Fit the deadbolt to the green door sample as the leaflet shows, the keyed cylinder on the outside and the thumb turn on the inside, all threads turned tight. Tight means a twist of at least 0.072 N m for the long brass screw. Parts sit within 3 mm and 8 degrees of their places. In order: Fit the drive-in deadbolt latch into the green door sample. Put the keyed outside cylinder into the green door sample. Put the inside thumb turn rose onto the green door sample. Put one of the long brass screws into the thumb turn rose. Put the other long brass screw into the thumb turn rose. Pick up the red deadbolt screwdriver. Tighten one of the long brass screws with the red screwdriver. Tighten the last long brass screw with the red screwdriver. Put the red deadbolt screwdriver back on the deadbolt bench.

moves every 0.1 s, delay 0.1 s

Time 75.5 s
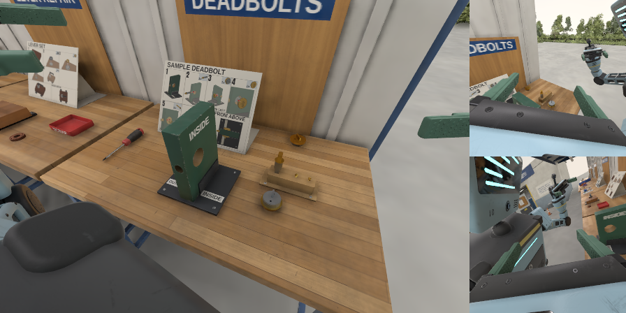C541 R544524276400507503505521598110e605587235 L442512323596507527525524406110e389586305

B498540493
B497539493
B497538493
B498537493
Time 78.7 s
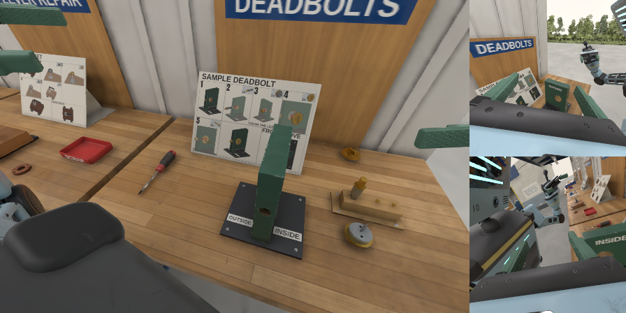C541 R547532285402514511514520597064e603588234 L442512323596507527525524406110e387586306

R502534549499517488500
R506536551498518486500
R513537549498516486500
R522538543499512487500
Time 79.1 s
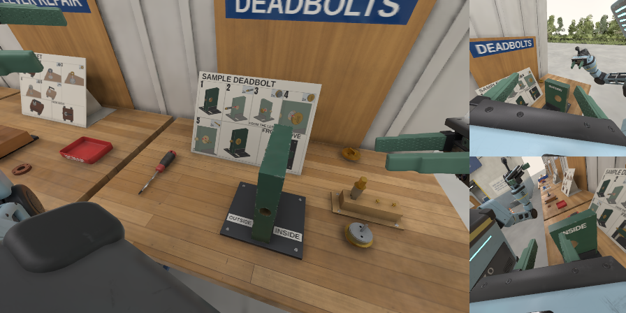C541 R549545304410530531537518591043e604586234 L442512323596507527525524406110e387586306

R530538536499507489500
R536538530500502490500
R540538525500498491500
R542537522501495492500
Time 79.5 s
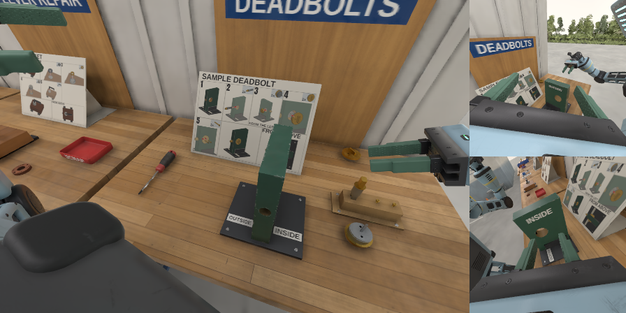C541 R565564320418545536546511588043e605582236 L442512323596507527525524406110e387586306

R543538519501494493500
R539535516501493494500
R536533513502493494500
R531531513502493494500
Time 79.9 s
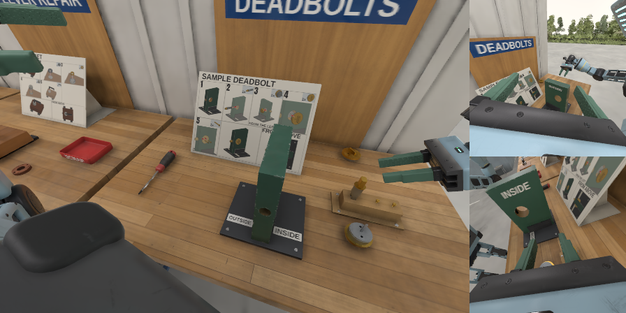C541 R581578327419551530538507592043e605577240 L442512323596507527525524406110e387586306

R524531512502494494500
R515527510502495494500
R505522508501497495500
R498514506501499496500
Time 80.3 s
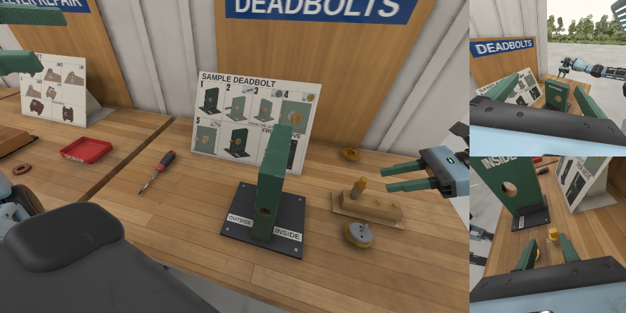C541 R590591332422557524530501595043e599566250 L442512323596507527525524406110e387586306

R498507503
hold
hold
hold
